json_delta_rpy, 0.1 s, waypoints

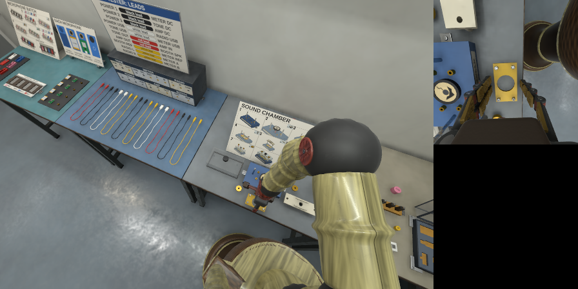R 308 201 19, 0 0 -100, -97 -24 0, 70. Base. Camera 27 235 986, 38 29 -88, 61 -79 0

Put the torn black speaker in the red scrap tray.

{"arm": {"position": {"x": -0.3, "y": 0.0, "z": 9.1}, "rotation": {"roll": -0.1, "pitch": -0.5, "yaw": 0.2}}, "base": {"forward": 0.1, "left": 0.8, "turn_left": 0.0}}
